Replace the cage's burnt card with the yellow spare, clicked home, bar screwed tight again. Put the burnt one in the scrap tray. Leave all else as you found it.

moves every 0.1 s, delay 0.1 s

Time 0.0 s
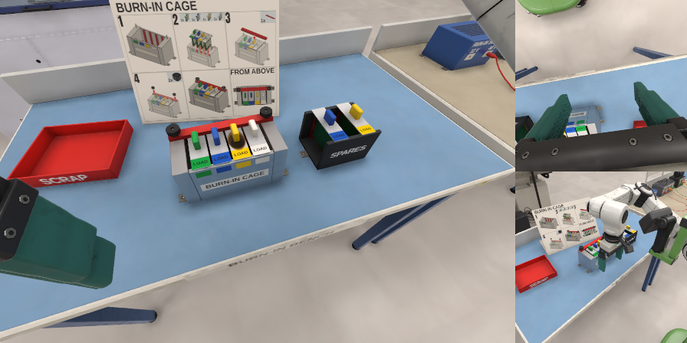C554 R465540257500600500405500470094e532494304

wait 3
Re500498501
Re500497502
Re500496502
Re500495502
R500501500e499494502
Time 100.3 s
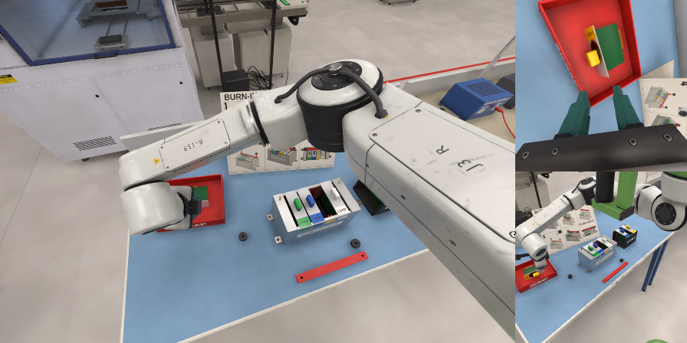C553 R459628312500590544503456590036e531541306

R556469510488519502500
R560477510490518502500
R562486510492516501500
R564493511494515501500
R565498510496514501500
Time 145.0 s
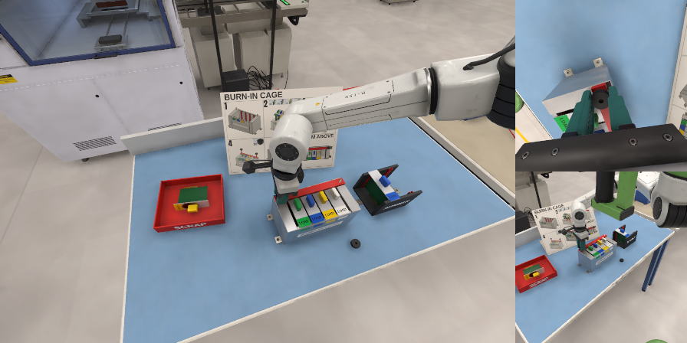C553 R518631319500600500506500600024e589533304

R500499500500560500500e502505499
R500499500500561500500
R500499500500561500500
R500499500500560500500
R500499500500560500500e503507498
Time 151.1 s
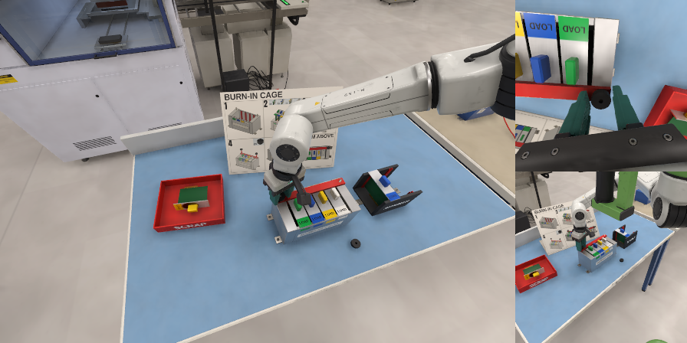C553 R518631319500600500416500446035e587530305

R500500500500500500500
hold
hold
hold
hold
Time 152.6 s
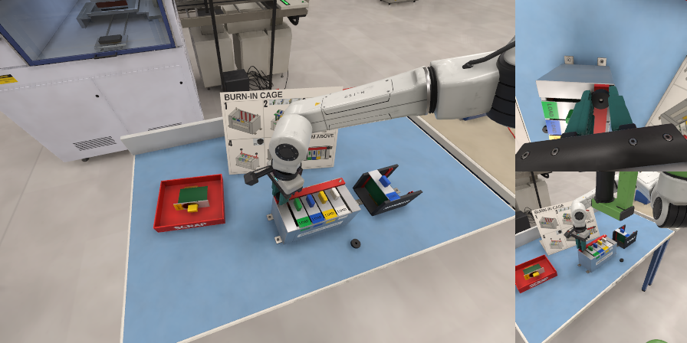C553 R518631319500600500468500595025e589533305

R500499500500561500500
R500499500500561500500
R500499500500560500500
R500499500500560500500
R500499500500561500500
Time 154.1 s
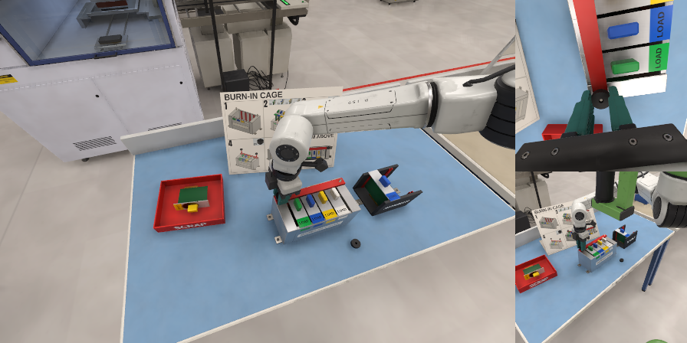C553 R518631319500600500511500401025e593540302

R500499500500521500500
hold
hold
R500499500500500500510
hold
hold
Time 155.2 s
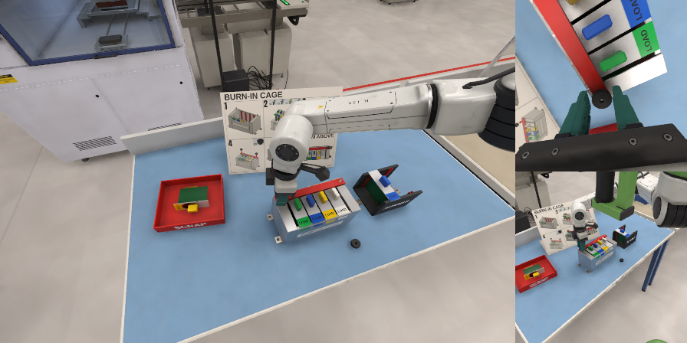C553 R518631319500600500519500402035e592540303

R500500499500441500500
R500499500500440500500
R500499500500439500500
R500500500500439500500
R500500500500440500500
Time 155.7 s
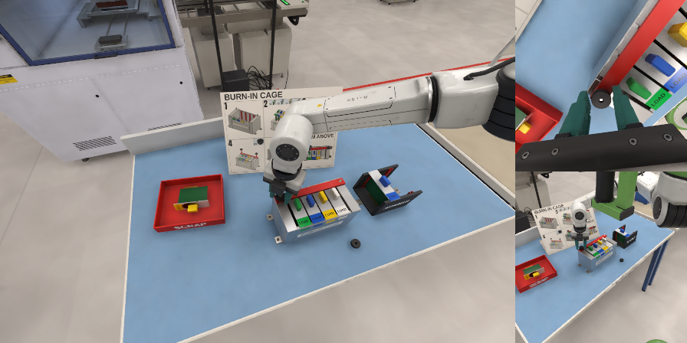C553 R518631319500600500596500474035e591536304

R500500500500440500500
R500499500500440500500
R500499500500440500500
R500500500500439500500
R500500499500439500500
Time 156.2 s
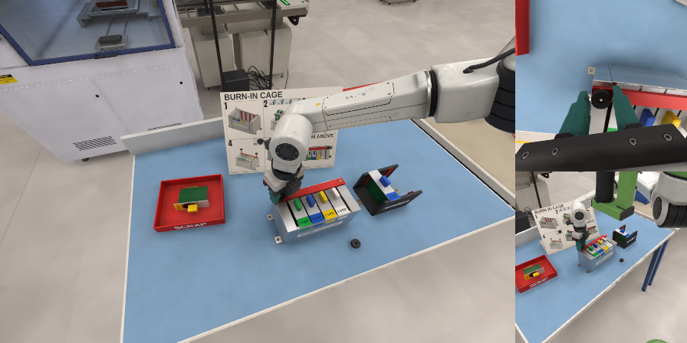C553 R518631319500600500566500575035e589534304

R500499500500440500500
R500499500500440500500
R500500500500440500500
R500500499500440500500
R500500499500439500500
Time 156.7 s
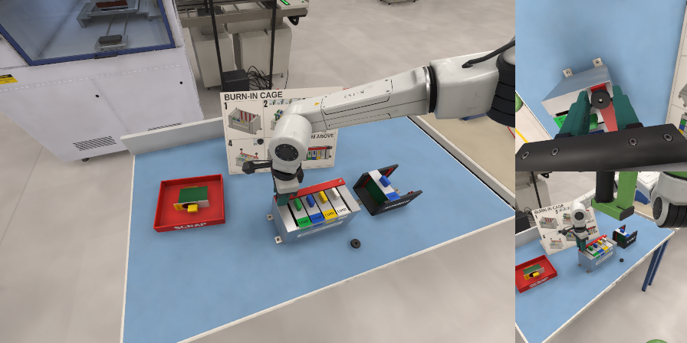C553 R518631319500600500462500593035e588532305

R500499500500439500500
R500499500500440500500
R500499500500440500500
R500500500499440500500e500501500
R500500500499455500500
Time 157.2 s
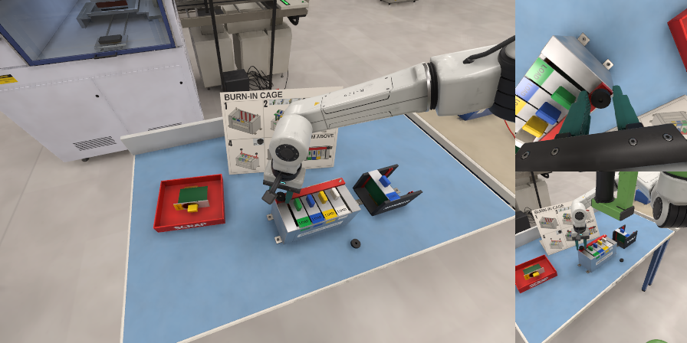C553 R518631319500600500402500518035e588530305

R500500500500479500500
hold
hold
R500500499500500500475
hold
hold
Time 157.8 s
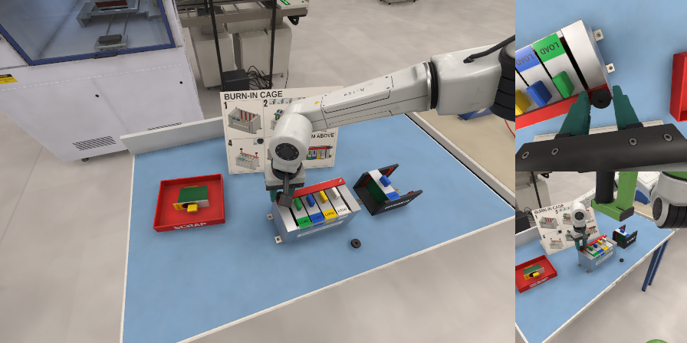C553 R518631319500600500401500488035e588530305

hold
hold
hold
R500499500500505500500
R500499500500525500500
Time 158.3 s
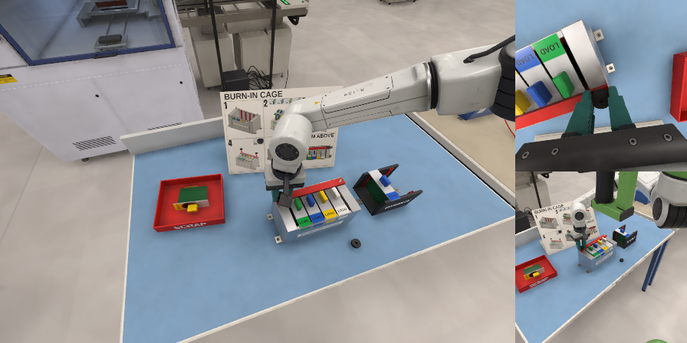C553 R518631319500600500400500491024e588530305

R500499500500544500500
R500499500500552500500
R500499500500554500500
R500500500500555500500
R500500500500554500500
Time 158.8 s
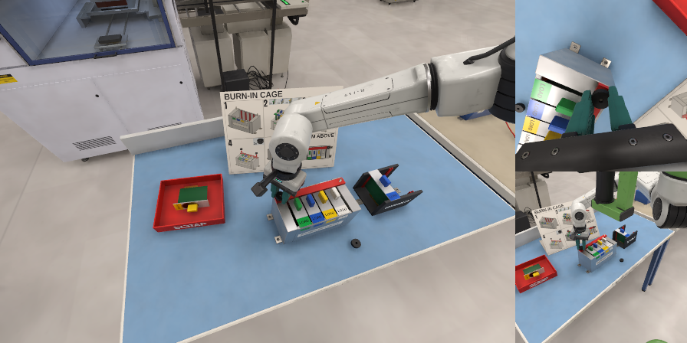C553 R518631319500600500432500573024e588531305

R500500500500554500500e503505498
R500500500500554500500
R500500500500555500500
R500500500500555500500
R500500500500554500500
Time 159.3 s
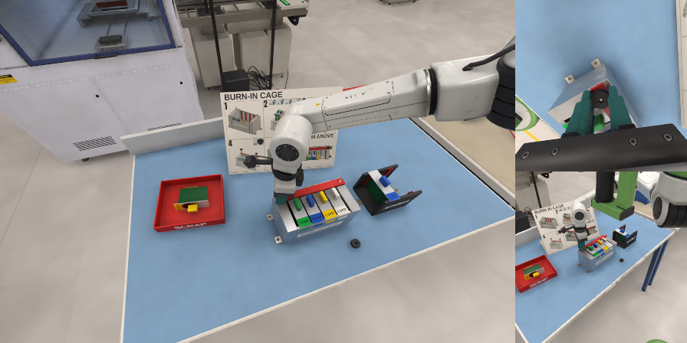C553 R518631319500600500525500597024e589533304

R500500500500554500500
R500500500500554500500
R500500500500554500500
R500500500500555500500
R500500500500555500500
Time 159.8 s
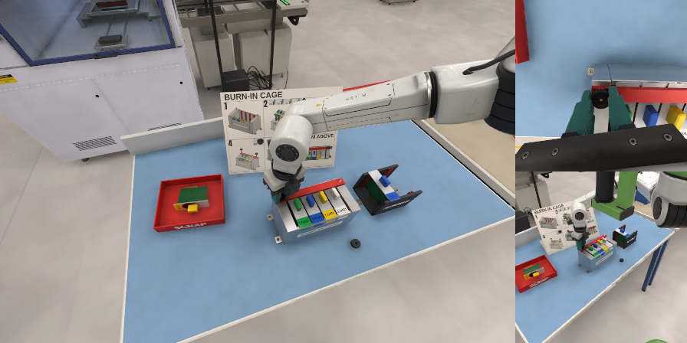C553 R518631319500600500591500541024e590535304

R500500500500554500500
R500500500500553500500e503508498
R500500500500550500500
R500500500500546500500
R500500500500538500500
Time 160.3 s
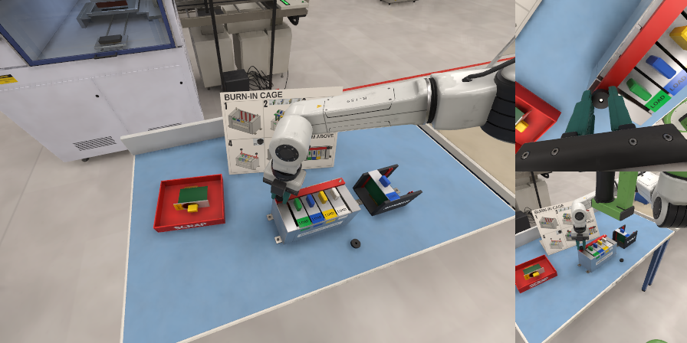C553 R518631319500600500581500442024e591538303

R500500500500531500500
R500500500500523500500
R500500500500516500500
R500500500500509500500
hold
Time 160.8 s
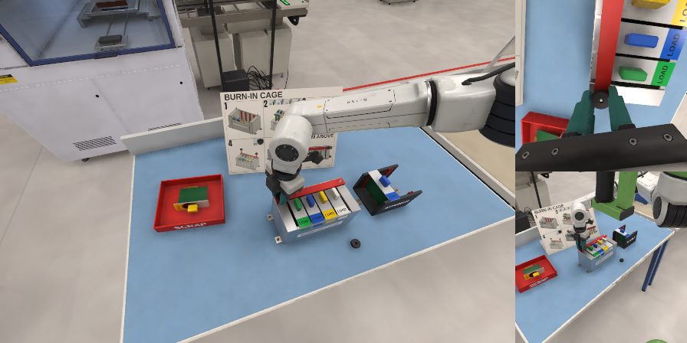C553 R518631319500600500556500417024e592539303

hold
R499500500500502500512
hold
hold
hold
hold
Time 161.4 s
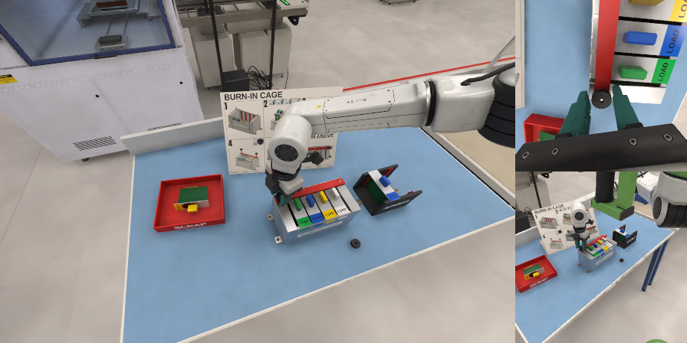C553 R518631319500600500554500416036e592539303

hold
R501496500
R502483499
R504471498500497500500
R512473494500488500500
R521482491500477500500
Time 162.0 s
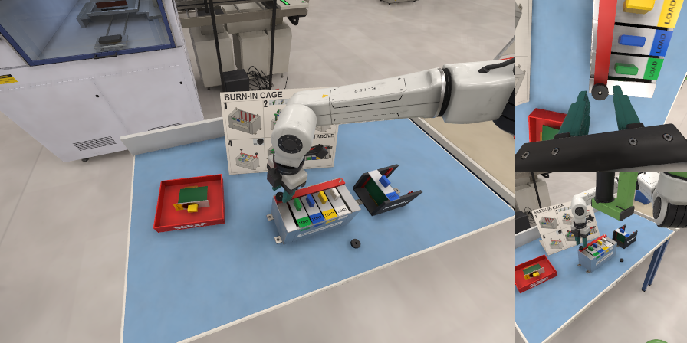C553 R520622318500600500560500420036e595533302

R526491489500464500500
R528497488500454500500
R529500488500449500500
R530500488499447500500
R530500487499447500500
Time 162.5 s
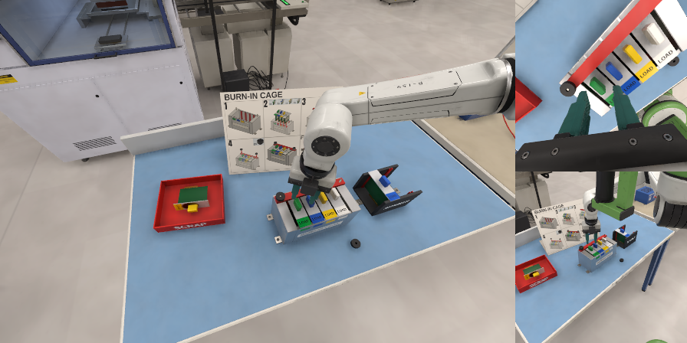C553 R534620313500600501598501480036e606528297

R530500487500447500500
R530500488500446500500
R530499488500446500500
R529499487500447500500
R529500488500447500500
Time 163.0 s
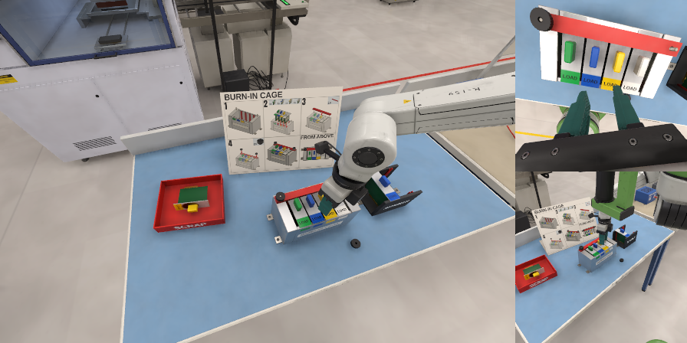C553 R551620306500600500564500577036e620520285

R530500488500446500500
R530500488500446500500
R530500487500446500500
R529501487500446499500
R529505488500447500500
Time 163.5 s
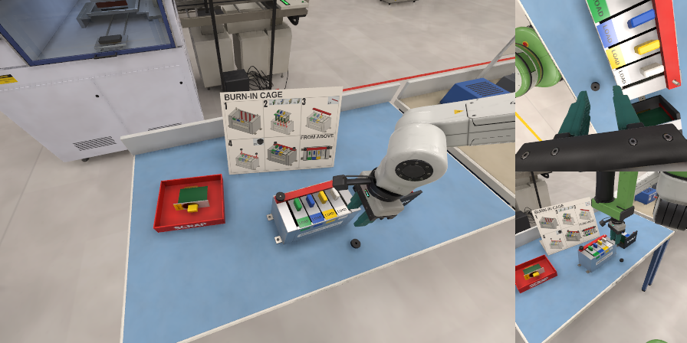C553 R566620300500600500480500598036e628515276

R527511489500447500500
R522519491500446500500
R516524493500446499500
R510529496500447499500e505525498
R505531498499448500500e508537496
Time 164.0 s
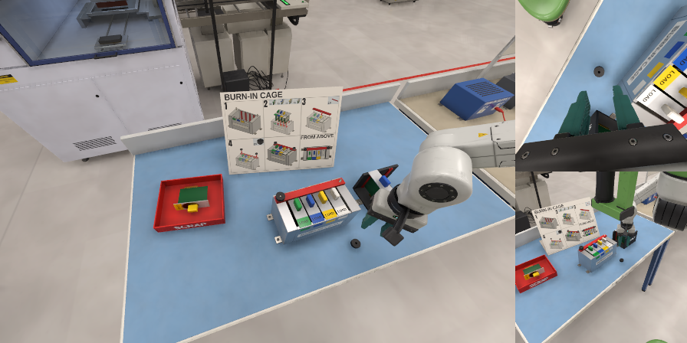C553 R578631295500600500404500528036e633517270

R501531499499452500500e504535499
R500530500500460500500e498525506
R500529500501476500500
R500525500501490500500e502530495
R500515499e503524492
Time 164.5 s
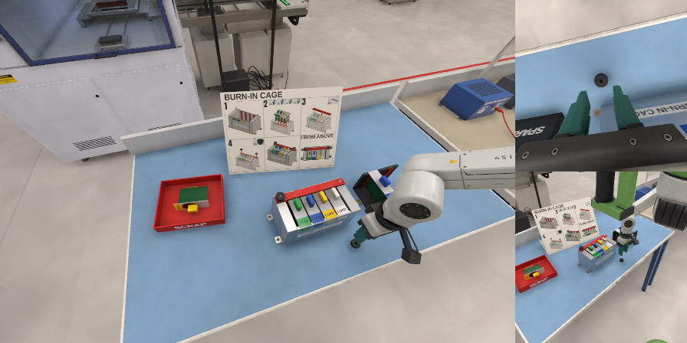C553 R578647295500600500405500470036e634533269

Re502508496
hold
hold
R500512500500500500504
R499524500
R499526500
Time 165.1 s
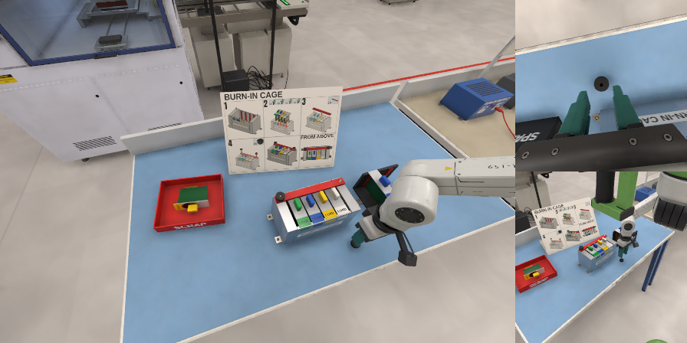C553 R578650295500600500405500470036e634536269

R500521500e496518500
R500517500e498515499
R501513500e497512500
R500507500e498507500
R500502500
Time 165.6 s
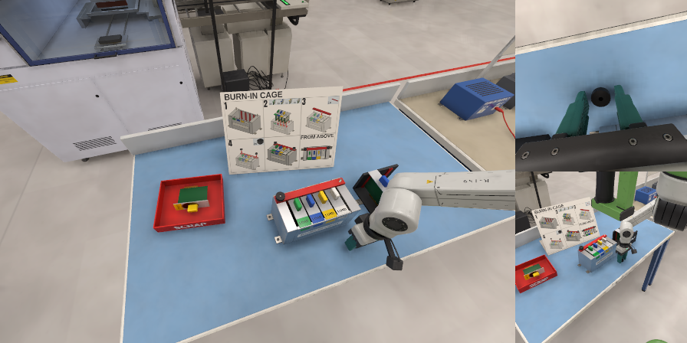C553 R578661295500600500405500470040e632545270

hold
hold
R500500500500500500479
hold
hold
R500499499
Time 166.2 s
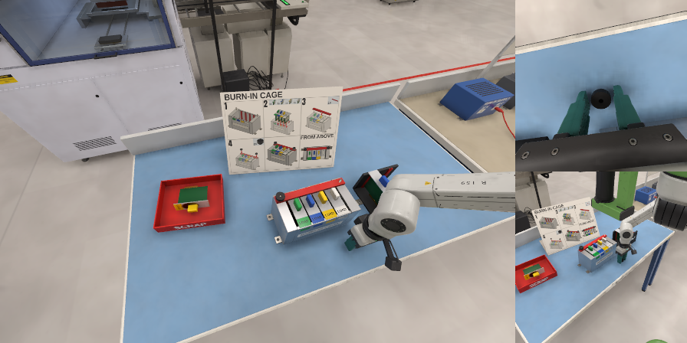C553 R578662295500600500405500470033e632546269

hold
hold
R500491500
R500475500
R500458501500501500490
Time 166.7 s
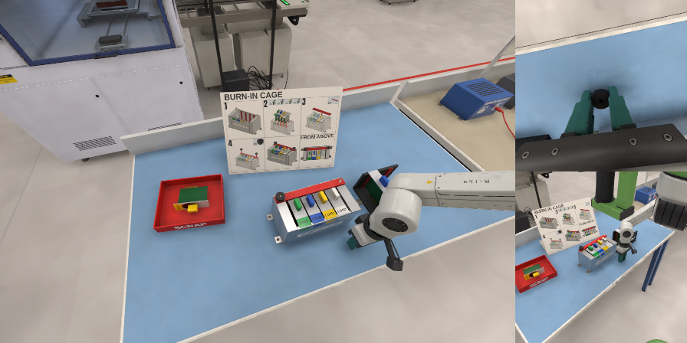C553 R578657295500600500405500470025e633542269

R500445500e508459494
R500439501499503500500e508454492
R499438502499505500500e505453491
R497445510500506500500e501460495
R493457521500505500500e495472503
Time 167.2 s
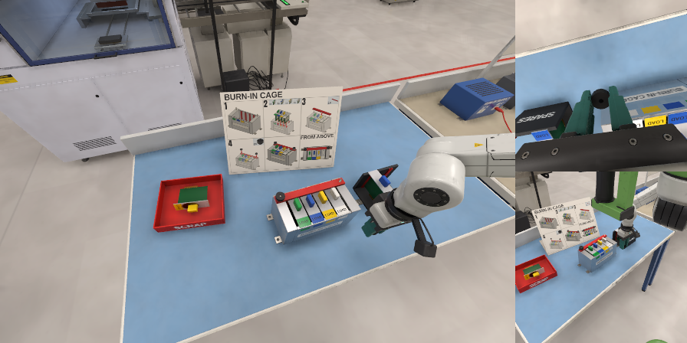C553 R577627297500600500403500476025e636519266

R489472536500505500500e489487515
R485486550500506500500
R482495557500506500500
R481498559500506500500
R484503553500505500500
